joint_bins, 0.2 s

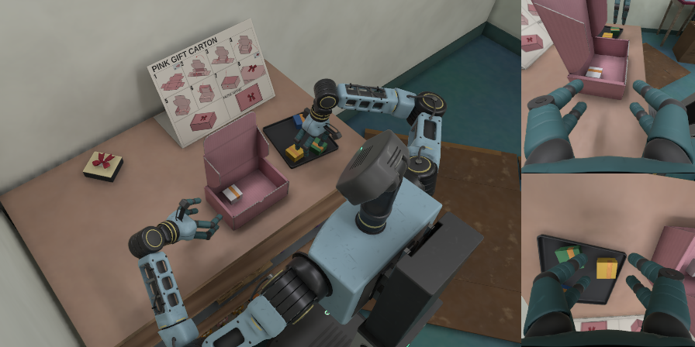R joints 77 67 -69 117 90 -93 -41, 436 -246 902, 8 10 -99, -2 100 9, 53, tips 19 -35 131, 19 35 131, -19 35 131, -19 -35 131. L joints 15 50 -4 110 110 -81 34, 440 178 930, 9 -88 -47, -99 -11 0, 66, tips 18 41 131, 19 -41 131, -19 -40 131, -19 41 131. Torso joints 600. Base. Camera -181 576 2072, 43 -43 -79, -69 -73 2

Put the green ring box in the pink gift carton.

126 134 128 110 121 123 92 122 128 128 128 128 128 128 128 128 128 128 128 128 128 128 128 128 128 128 128 151 128 128 128 128 128 128 128 128 128 128 128 128 128 128 128 128
